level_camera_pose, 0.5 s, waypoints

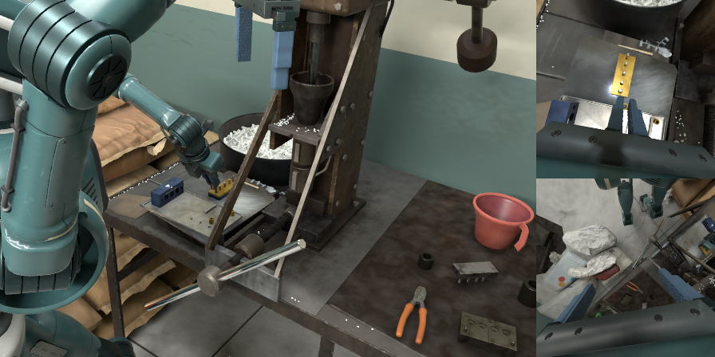R 2 204 663, 0 100 0, -41 0 91, 110. L -107 685 1178, 27 87 42, 84 0 -54, 9. Base. Camera 800, 3 49 87, 100 -6 0
R500551416500600500459500591110 L473671545527587542584500446009 B500500500

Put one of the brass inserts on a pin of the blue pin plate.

L477673556527587542584500446000
